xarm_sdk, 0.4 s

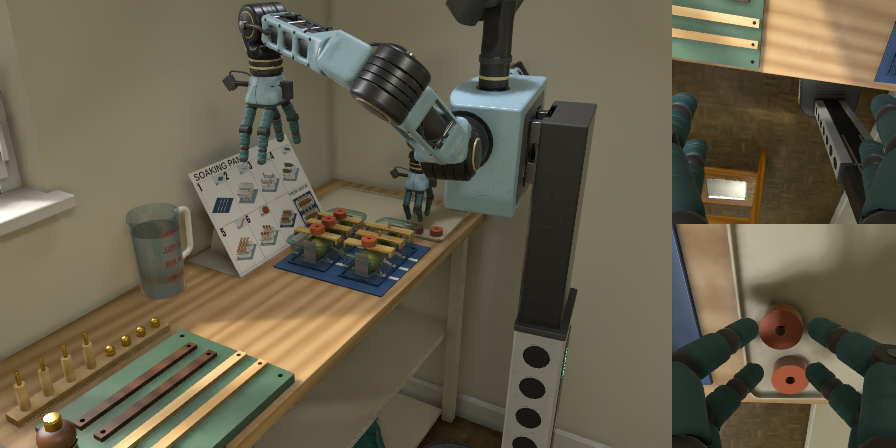R 315 -361 63, 0 0 -100, -9 -100 0, 32, tips 18 -24 131, 19 24 131, -19 24 131, -19 -23 131. L 385 339 465, 0 0 -100, 0 -100 0, 112, tips 19 66 131, 19 -66 131, -19 -66 131, -19 66 131. Base. Camera -217 1338 824, 39 -83 -41, -91 -42 -2
right.set_servo_cartesian([315.3, -361.4, 62.8, -179.8, 0.3, -5.0])
right.set_gripper_position(242)
right.move_thumb(18.5, -24.5, 131.2)
right.move_index(18.6, 23.5, 130.9)
right.move_middle(-18.6, 23.8, 130.9)
right.move_ring(-18.6, -23.4, 131.0)
left.set_servo_cartesian([384.8, 338.9, 465.3, 180.0, 0.1, 0.0])
left.set_gripper_position(850)
left.move_thumb(18.6, 66.1, 131.0)
left.move_index(18.6, -66.1, 131.0)
left.move_middle(-18.6, -66.1, 131.0)
left.move_ring(-18.6, 66.1, 131.0)
base.move(0.0, 0.0, 0.0)

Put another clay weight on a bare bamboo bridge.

right.set_servo_cartesian([314.8, -361.8, 55.3, -180.0, 0.0, -5.0])
right.set_gripper_position(257)
right.move_thumb(18.5, -25.0, 131.6)
right.move_index(18.6, 24.9, 131.4)
right.move_middle(-18.6, 25.2, 131.3)
right.move_ring(-18.6, -25.0, 131.6)
left.set_servo_cartesian([384.4, 339.4, 465.3, 179.9, 0.1, 0.0])
base.move(0.0, -0.1, 0.0)
